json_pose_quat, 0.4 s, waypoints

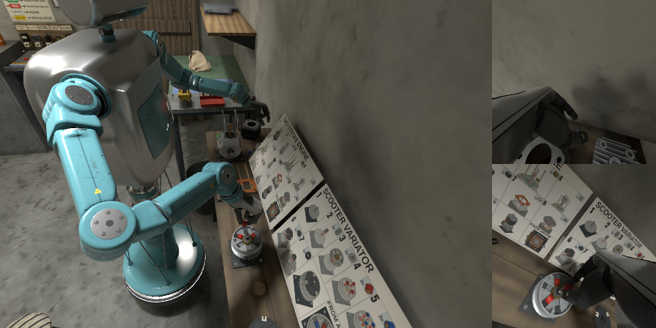R 450 -248 168, -12 -3 -99, 99 1 -12, 2, tips 15 35 124, 16 59 126, 6 45 63. L 516 419 131, 43 -34 -84, -58 -81 3, 16, tips 15 -25 124, 15 -69 125, 6 -43 74. Base. Camera 445 -732 836, -1 75 -66, 100 6 6
{"right": {"position": [0.450, -0.248, 0.168], "rotation": [0.033, -0.703, -0.709, 0.051], "gripper": 0.002, "thumb": [0.015, 0.035, 0.124], "index": [0.016, 0.059, 0.126], "middle": [0.006, 0.045, 0.063]}, "left": {"position": [0.516, 0.419, 0.131], "rotation": [0.100, 0.914, -0.289, 0.267], "gripper": 0.016, "thumb": [0.015, -0.025, 0.124], "index": [0.015, -0.069, 0.125], "middle": [0.006, -0.043, 0.074]}, "base": [0.000, 0.000, 0.000]}

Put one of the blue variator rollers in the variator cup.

{"right": {"position": [0.464, -0.277, 0.131], "rotation": [-0.046, -0.641, -0.765, 0.054], "gripper": 0.000, "thumb": [0.017, 0.046, 0.121], "index": [0.018, 0.047, 0.122]}, "left": {"position": [0.529, 0.450, 0.056], "rotation": [0.059, 0.945, -0.239, 0.216], "gripper": 0.017, "thumb": [0.016, -0.024, 0.124], "index": [0.015, -0.068, 0.125], "middle": [0.006, -0.044, 0.074]}}
